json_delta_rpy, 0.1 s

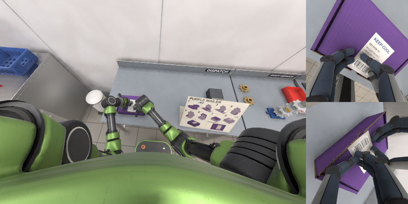R 425 170 91, 29 57 -77, 35 69 64, 0, tips 0 -3 143, 12 3 146, -12 3 146. L 439 246 95, 18 0 -98, 49 -86 9, 13, tips 0 16 145, 12 -15 146, -12 -12 145. Base. Camera 94 5 902, 44 3 -90, 7 -100 0

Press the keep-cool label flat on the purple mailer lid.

{"right": {"position": {"x": -1.0, "y": -2.2, "z": 10.3}, "thumb": {"thumb_x": 0.0, "thumb_y": -2.1, "thumb_z": 1.0}, "index": {"index_x": 0.0, "index_y": 1.8, "index_z": 0.9}, "middle": {"middle_x": 0.0, "middle_y": 1.6, "middle_z": 0.7}}, "left": {"position": {"x": -0.8, "y": -0.3, "z": 3.8}, "grip": 0.17}}
